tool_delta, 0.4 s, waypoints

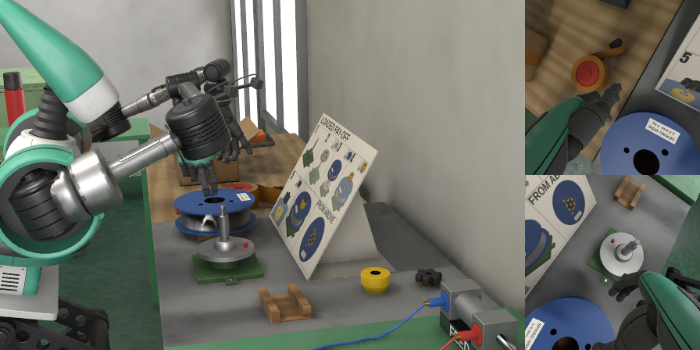R -142 461 1636, 5 84 54, 16 53 -84, 68, tips 15 5 124, 24 88 125, 6 88 125, -10 40 66, -21 39 60. L -114 466 1820, -14 82 -55, -20 -57 -80, 0, tips 64 -96 80, 23 -80 105, 5 -84 111, -13 -78 106, -31 -68 91. Base. Camera 629, -1 27 96, 100 4 0

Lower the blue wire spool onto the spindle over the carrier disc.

R495480512503512540501t500500500i500500500m500500500r500500500l500500500 L500500500t500500500i500500500m500500499r500500501l500500500 B500500500
